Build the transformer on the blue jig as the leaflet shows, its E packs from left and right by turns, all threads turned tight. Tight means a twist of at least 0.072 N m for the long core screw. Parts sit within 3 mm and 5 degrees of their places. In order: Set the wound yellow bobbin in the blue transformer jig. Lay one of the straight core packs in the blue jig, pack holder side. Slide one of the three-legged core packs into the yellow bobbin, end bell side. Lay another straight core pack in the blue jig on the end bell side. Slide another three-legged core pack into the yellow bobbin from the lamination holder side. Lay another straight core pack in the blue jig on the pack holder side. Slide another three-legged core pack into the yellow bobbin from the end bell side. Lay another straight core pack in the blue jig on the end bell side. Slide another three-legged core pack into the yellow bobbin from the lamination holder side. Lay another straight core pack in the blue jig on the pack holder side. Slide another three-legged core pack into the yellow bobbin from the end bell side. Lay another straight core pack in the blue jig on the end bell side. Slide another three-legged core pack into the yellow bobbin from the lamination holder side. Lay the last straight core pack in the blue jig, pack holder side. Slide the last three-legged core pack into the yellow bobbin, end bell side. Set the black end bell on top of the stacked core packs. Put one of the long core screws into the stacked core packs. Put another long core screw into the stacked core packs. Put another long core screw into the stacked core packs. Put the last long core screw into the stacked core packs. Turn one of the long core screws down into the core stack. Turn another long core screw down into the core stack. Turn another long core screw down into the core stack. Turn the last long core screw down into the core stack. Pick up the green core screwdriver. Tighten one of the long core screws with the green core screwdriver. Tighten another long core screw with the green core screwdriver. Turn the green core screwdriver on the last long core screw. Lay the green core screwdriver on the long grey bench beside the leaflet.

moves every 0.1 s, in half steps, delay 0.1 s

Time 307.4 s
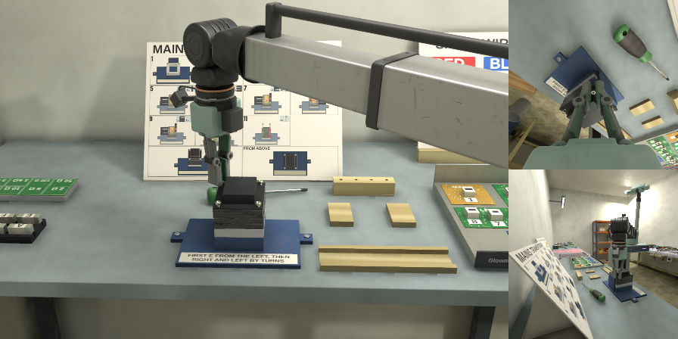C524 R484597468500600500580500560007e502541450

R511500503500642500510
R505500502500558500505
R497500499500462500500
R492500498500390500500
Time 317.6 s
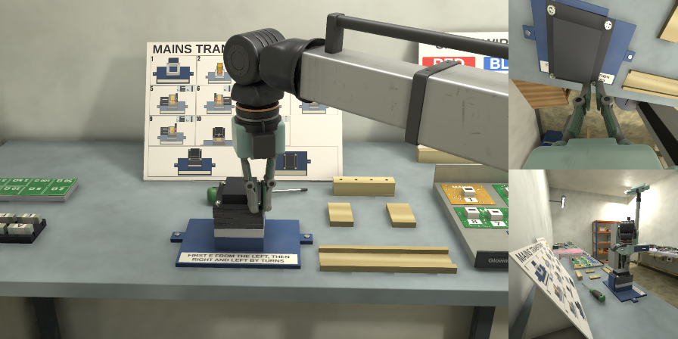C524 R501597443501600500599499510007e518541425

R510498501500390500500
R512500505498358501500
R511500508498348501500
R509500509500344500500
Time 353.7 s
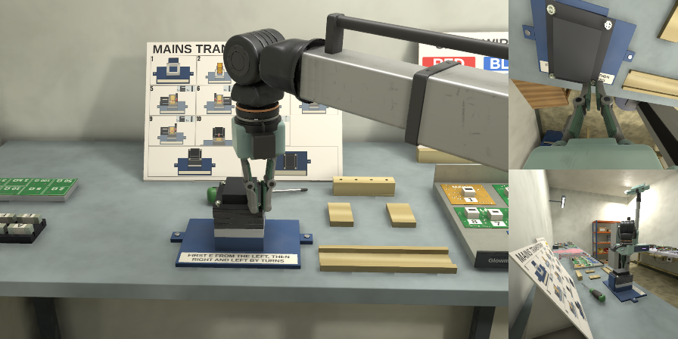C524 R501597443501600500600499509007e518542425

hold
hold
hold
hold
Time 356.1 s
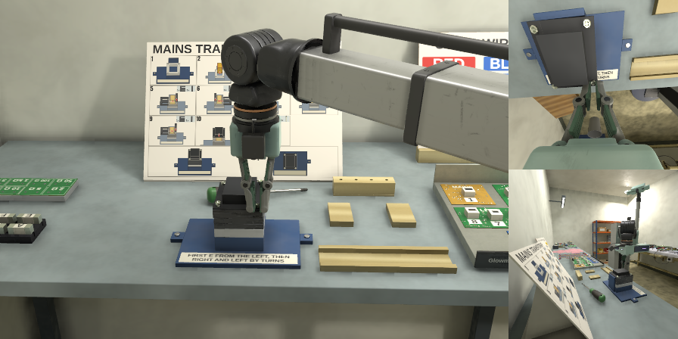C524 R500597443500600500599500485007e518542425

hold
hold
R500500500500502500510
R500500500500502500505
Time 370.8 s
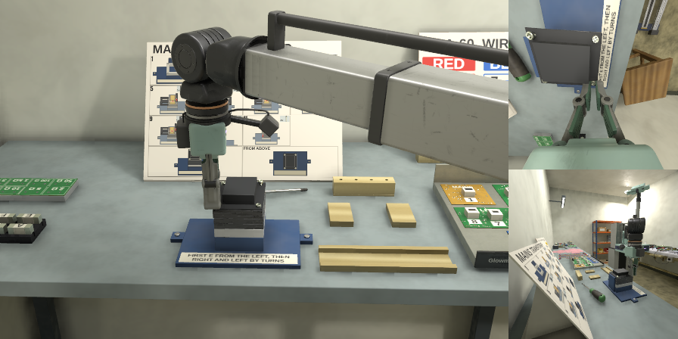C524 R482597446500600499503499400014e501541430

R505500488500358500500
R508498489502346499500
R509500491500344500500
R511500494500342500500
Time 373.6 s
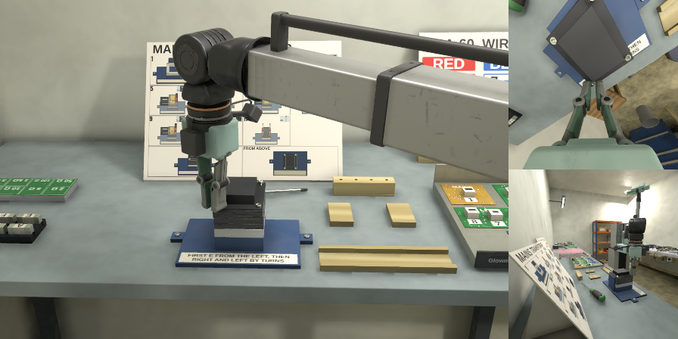C524 R483597444500600500568500427007e502541428

R496500514500648500500
R499498510500608500500
hold
hold
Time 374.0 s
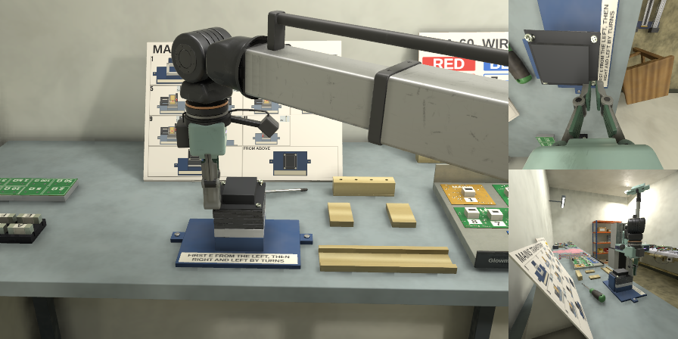C524 R482597446500600499493499400007e501541430

hold
hold
R498498501503500501500
hold
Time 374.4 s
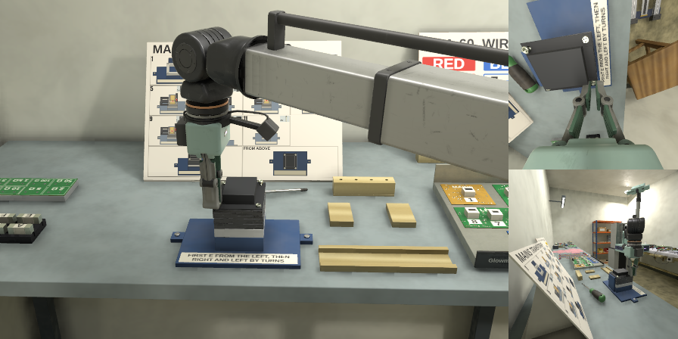C524 R482597446500600499483499401007e501541430

hold
hold
R498498496500450500510
R500498491500400500505
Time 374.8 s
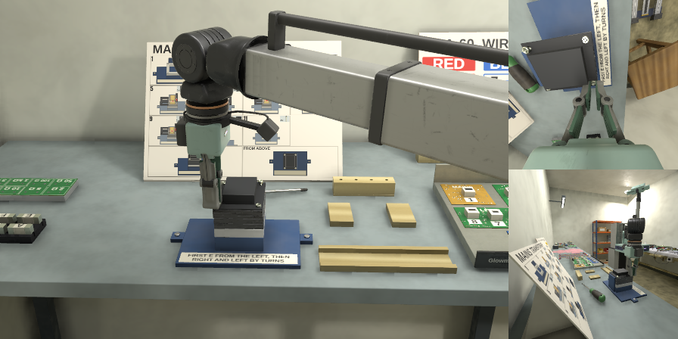C524 R482597446500600500484500401007e501541430

R501498490500362500500
R505500488500348500500
R508500489500344500500
R509500491500344500500
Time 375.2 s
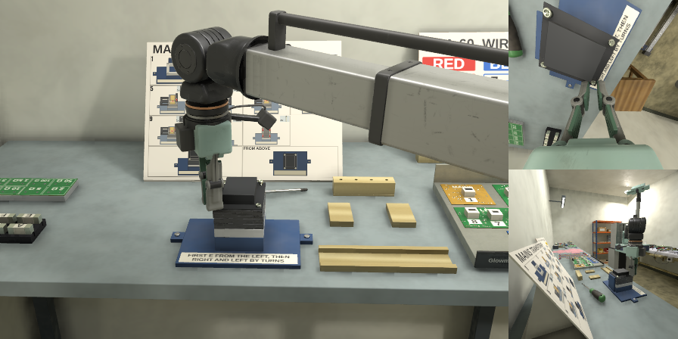C524 R482597445500600500545500411012e501541429

R511500494500342500500
R511500496500360500487
R505500497500442500500
R496500500500538500500
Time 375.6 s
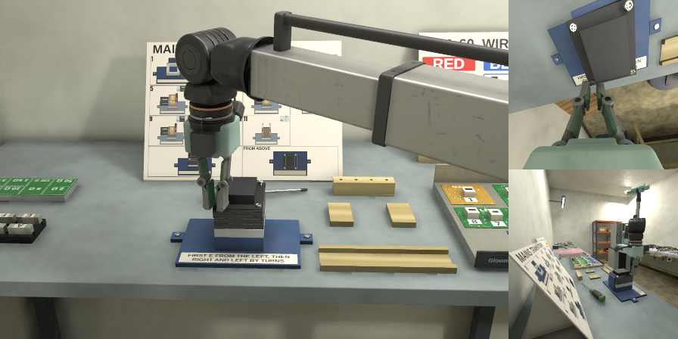C524 R484597444500600500599500485007e503541427

R490500503500610500500
R489500506500642500500
R490500508500652500500
R492500511500656500500
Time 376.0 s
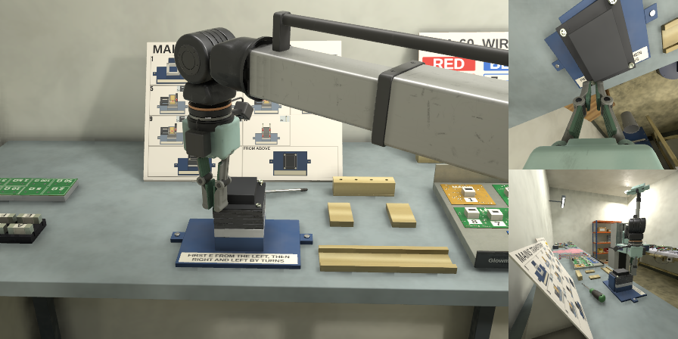C524 R483597444500600500576500435007e502541428

R495500512500656500500
R497500511500640500510
R498500505500558500505
R499500498500464500500
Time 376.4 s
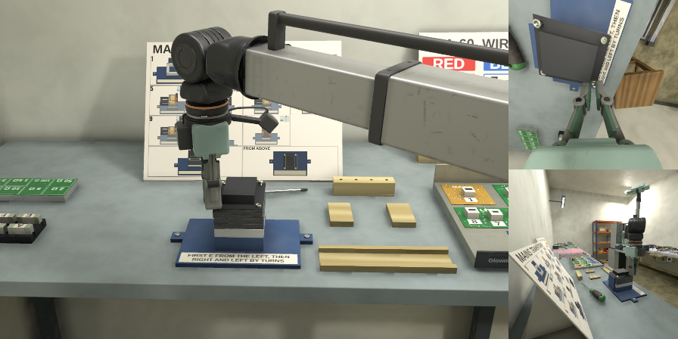C524 R482597446500600500503500400010e501541430

R501500490500390500500
R505500488500358500500
R508500489500346500500
R509500491500344500500
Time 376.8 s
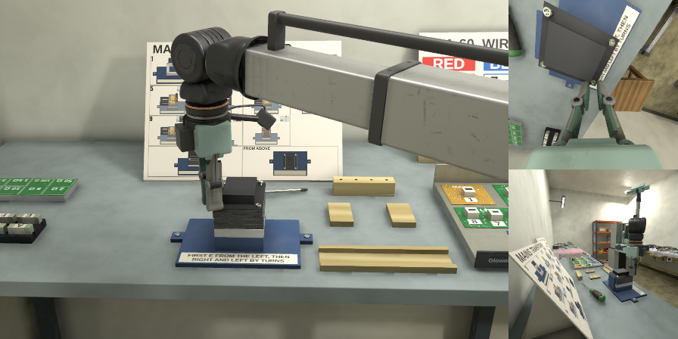C524 R483597445500600500555500416012e501541428

R511500494500342500500
R511500496500360500487
R506500499500442500500
R496500502500538500500
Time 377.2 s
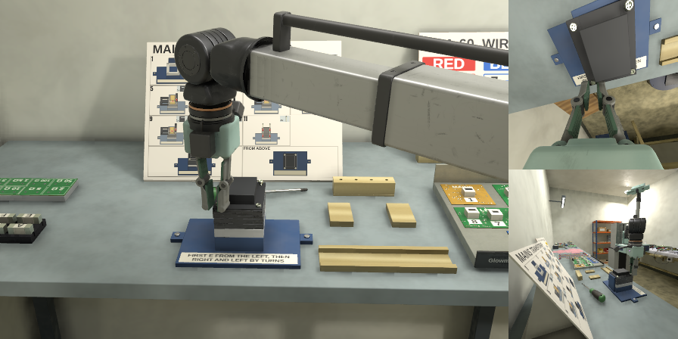C524 R484597444500600500597500478012e503541427

R490500503500610500500
R489500506500642500500
R490500508500652500500
R491500509500656500500
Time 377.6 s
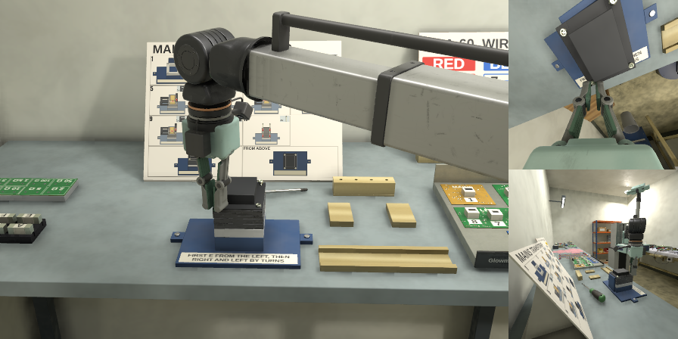C524 R483597444500600500583500444007e502541428

R495500512501658502500
R497500511501642502510
R498500505501558502505
R499500498500462500500
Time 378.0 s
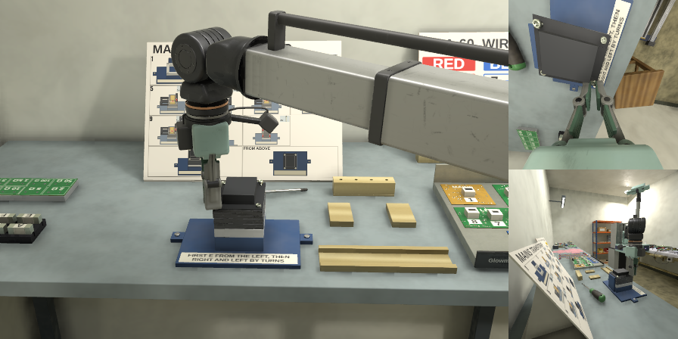C524 R482597446500600500502500400007e501541430

R502500492500390500500
R505500488500356500500
R508500489500346500500
R509500491500344500500
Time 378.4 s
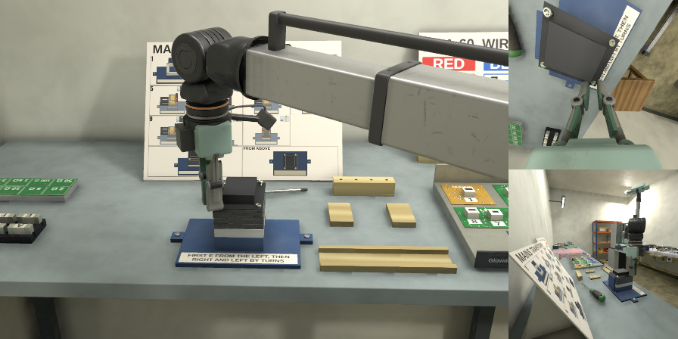C524 R483597445500600500555500417012e502541428

R511500494500344500500
R511500494500360500487
R504500498500442500500
R496500500500536500500
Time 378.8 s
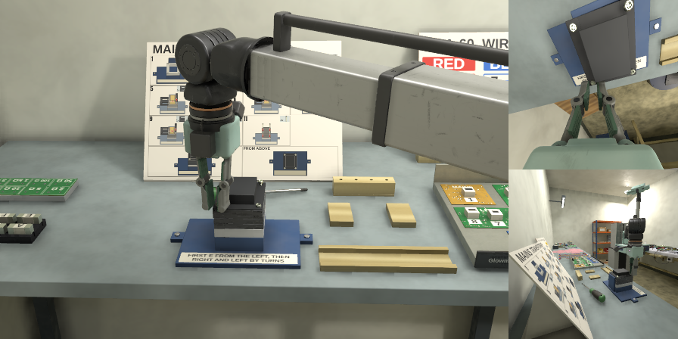C524 R484597444500600500599500485010e503541427

R491500505500610500500
R489500506500642500500
R491500509500654500500
R492500511500656500500
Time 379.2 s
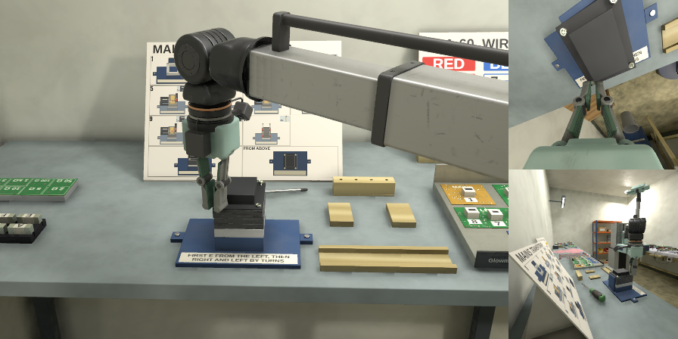C524 R483597444500600500583500444007e502541428

R495500512500656500500
R498500513500648500500
R499500510502608499500
R498500505502560499500
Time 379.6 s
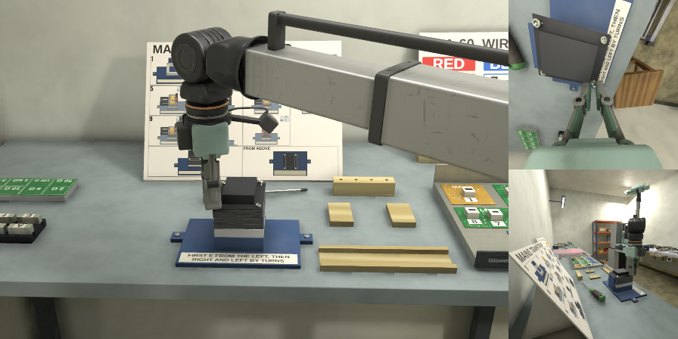C524 R482597446500600499500499400007e501541430

R499500503
hold
hold
hold
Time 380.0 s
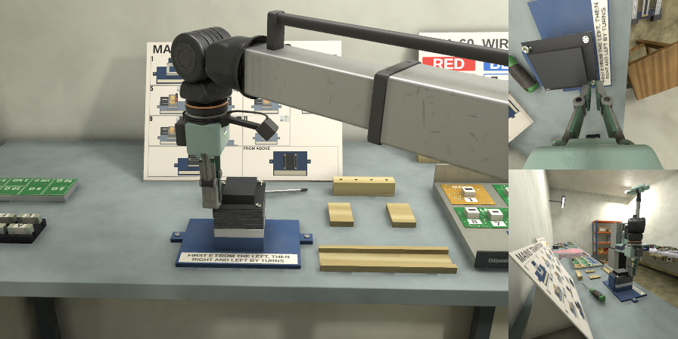C524 R482597446500600500483500401007e501541430

R500500496500450500510
R501500493500402500505
R501500490500362500500
R505500488500350500500
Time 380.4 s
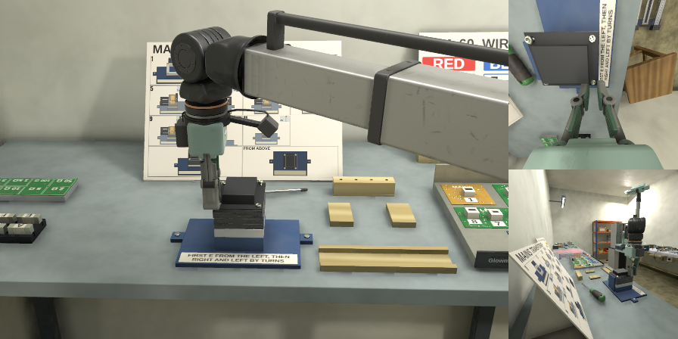C524 R482597446500600500515500401013e501541429

R508500489500344500500
R510500490500344500500
R512500493500344500500
R511500496500360500487
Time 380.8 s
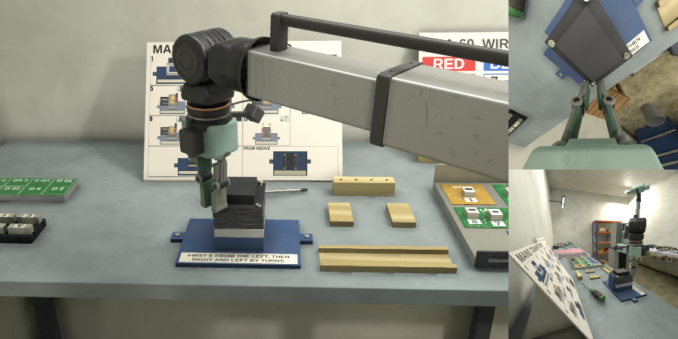C524 R483597444500600500579500439012e502541427

R504500498500442500500
R496500500500536500500
R490500503500610500500
R489500506498642501500
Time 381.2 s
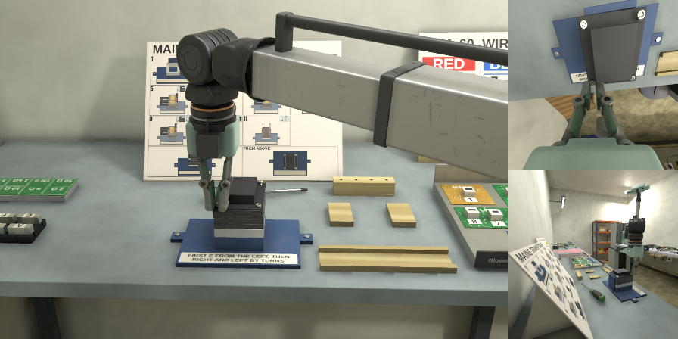C524 R484597444500600501598500479008e503541427

R490500508498654501500
R492500511500656500500
R493500513500656500500
R497500511500640500510
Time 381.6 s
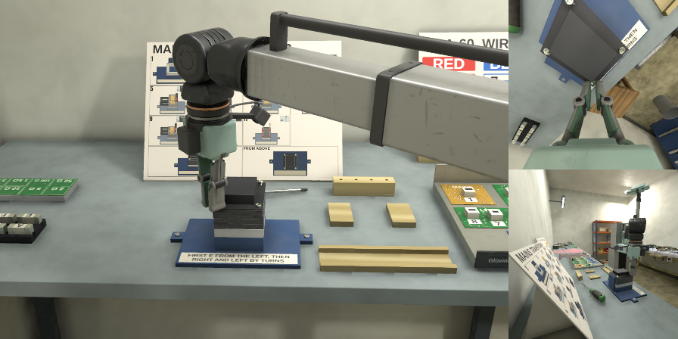C524 R483597445500600500550500414007e501541428

R498500505500558500505
R499500498500464500500
R502500492500390500500
R505500488500358500500
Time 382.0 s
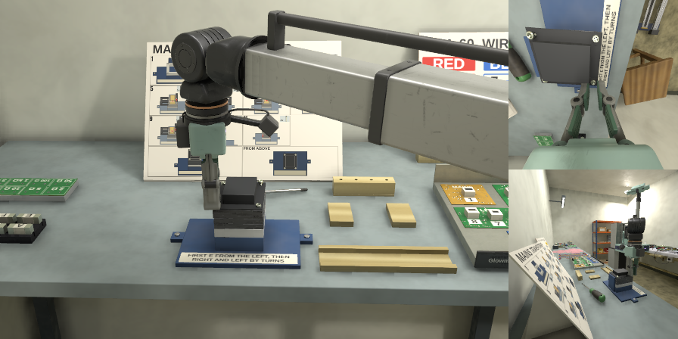C524 R482597446500600500508500400012e501541430

R508500489500346500500
R509500491500344500500
R510500492500342500500
R511500494500360500487
